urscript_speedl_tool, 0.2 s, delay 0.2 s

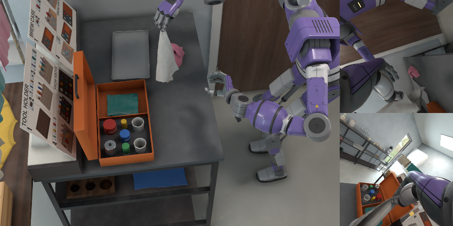R -43 1319 1362, -31 93 -20, -54 -34 -77, 0, tips 16 40 125, 17 52 126, 4 46 125, -13 47 121. L 143 1541 1252, -83 35 43, -46 0 -89, 35, tips 15 -22 124, 21 -72 126, 4 -72 125, -13 -72 122. Base. Camera 2507, -1 81 58, 100 2 0

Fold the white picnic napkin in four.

speedl(in_tool([0.016, 0.003, 0.002, 0.06, -0.17, 0.49]), a=5) # right
rq_move(255) # right
set_thumb([0.000, 0.000, 0.000]) # right
set_index([0.000, 0.000, 0.000]) # right
set_middle([0.000, 0.000, 0.000]) # right
set_ring([0.000, 0.000, 0.000]) # right
speedl(in_tool([-0.023, 0.009, 0.057, -0.07, 0.07, 0.01]), a=5) # left
rq_move(162) # left
set_thumb([0.000, 0.000, 0.000]) # left
set_index([0.000, 0.000, 0.000]) # left
set_middle([0.000, 0.000, 0.000]) # left
set_ring([0.000, 0.000, 0.000]) # left
set_base([0.000, 0.000, 0.00])
